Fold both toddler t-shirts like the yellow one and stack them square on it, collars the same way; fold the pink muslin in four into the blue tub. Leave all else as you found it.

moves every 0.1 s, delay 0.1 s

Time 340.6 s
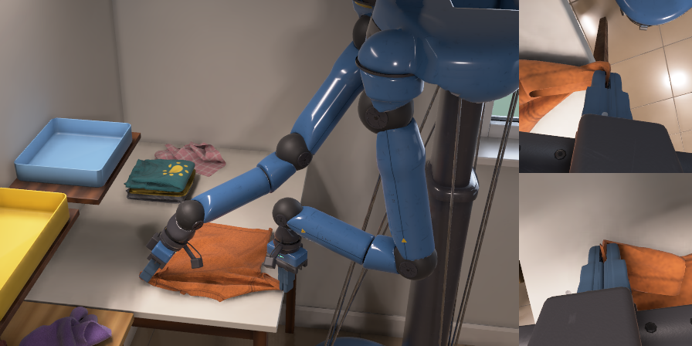C531 R431807628445583499522516596005e529735668 L523807618501600501576500435003e593753579

R499500500500501500514 L500500500
R500500500 L499500500
R500500499500500501526 L498500500499500500500
hold
R501500500501500500510 L499500500
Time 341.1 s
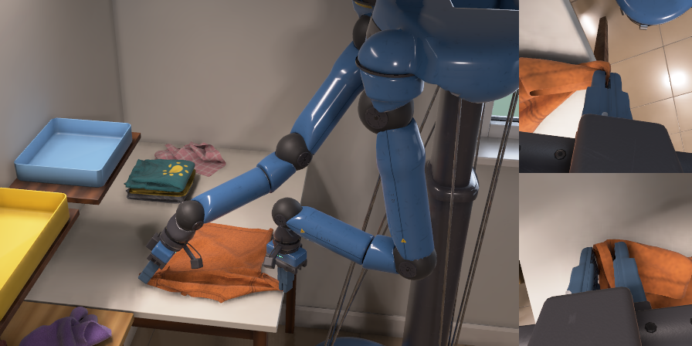C531 R431807627445583499523516596027e528735668 L523807617500600500576500435003e593753579

R503498501502498499500
R504495501503495498504 L499500500500500501500
R505488502504493498500 L499500500
R507481503505493498503 L499499500
R509479504505493498500 L499499500
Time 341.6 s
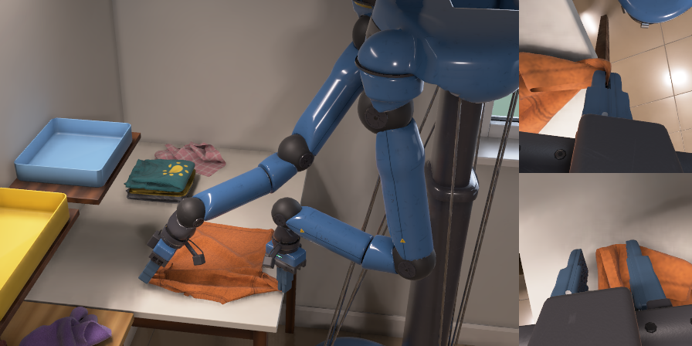C531 R432804628446584499517512598041e530736669 L522807617500600500576500435003e593753579

R510481504505492497500 L499500500
R511484505506489496500
R513487508507485496500
R515488511507484495500
R517489514507484495500
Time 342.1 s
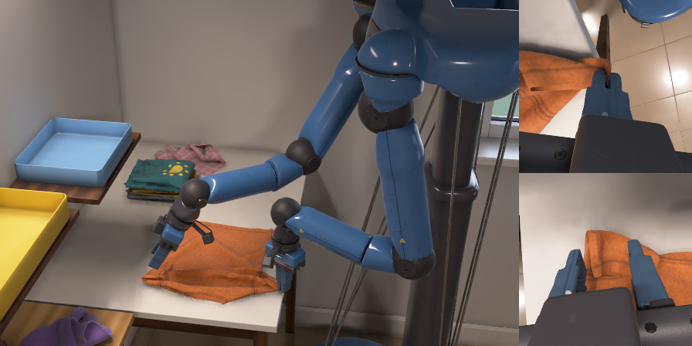C531 R439794631452587498497500600044e536741673 L522807617500600500576500435003e592753580

R519489517506484495500
R522490520506484495500
R524490523507484495500
R525491526507484495500
R527491529507484495500
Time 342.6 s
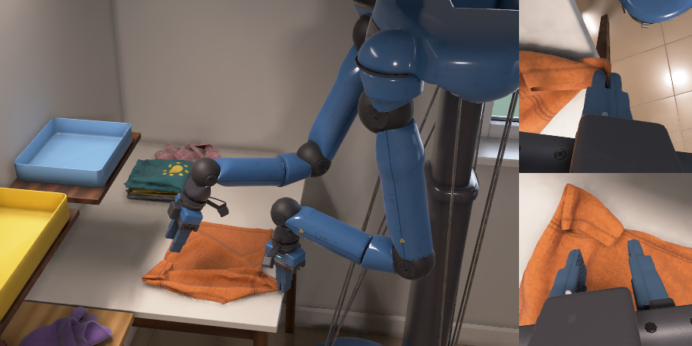C531 R451787642462592496462488592044e545748682 L522807617500600500576500435003e592753580

R529492532507484495500
R531493533507484495500
R532494535507485495500
R527496530506488496500
R520497523504491497500
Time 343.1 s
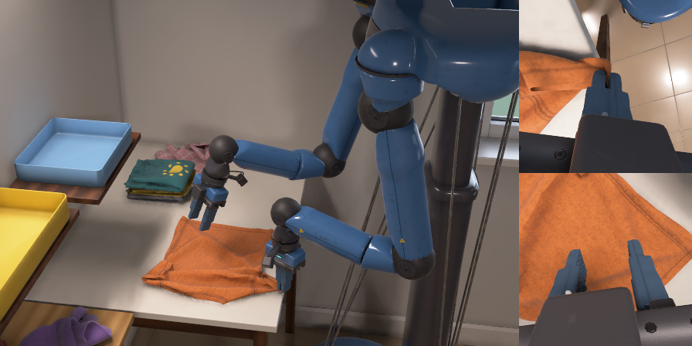C531 R467783659470595497437483576044e554752689 L522807617500600500576500435003e592753580

R511499513503495498500
hold
hold
hold
R509502505500497499500
